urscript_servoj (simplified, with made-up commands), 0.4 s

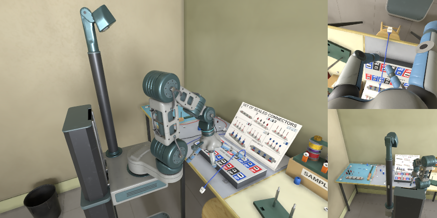R joints 59 -81 -12 147 12 37 -45, 389 -113 134, 18 -12 -98, 53 85 0, 28, tips 0 -24 157, 124 0 138, 0 24 157, -124 0 138. Torso joints 592. Base. Camera -63 -686 731, 31 86 -40, 93 -36 -5
servoj([1.0346, -1.4063, -0.2148, 2.5706, 0.2172, 0.6490, -0.7844])
rq_move(210)
set_thumb([0.000, -0.024, 0.157])
set_index([0.124, 0.000, 0.138])
set_middle([0.000, 0.024, 0.157])
set_ring([-0.124, 0.000, 0.138])
set_torso([0.592])
set_base([0.000, 0.000, 0.0000])

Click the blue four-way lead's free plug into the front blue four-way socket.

servoj([1.4993, -1.8519, 0.1907, 2.5845, 0.1471, 0.1552, -1.0003])
set_middle([0.000, 0.024, 0.158])
set_ring([-0.124, 0.000, 0.139])
